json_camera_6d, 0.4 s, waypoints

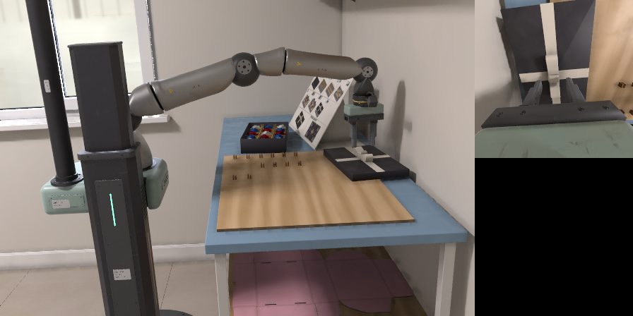R 394 -49 1444, 6 96 29, -99 9 -9, 48. Camera 475, -6 -96 -29
{"arm": {"position": [0.394, -0.049, 1.444], "rotation": [0.116, 0.281, -0.953, -0.991, 0.093, -0.093], "gripper": 0.048}}

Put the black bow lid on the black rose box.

{"arm": {"position": [0.396, -0.015, 1.455], "rotation": [0.116, 0.281, -0.953, -0.991, 0.092, -0.093], "gripper": 0.048}}
